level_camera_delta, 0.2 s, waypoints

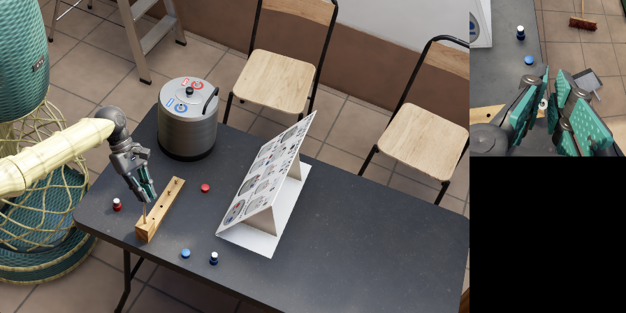R -117 1307 944, 44 78 -44, -70 0 -71, 12. Camera 1535, 8 76 64, 99 -10 0

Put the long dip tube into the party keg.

R501458500500500500488
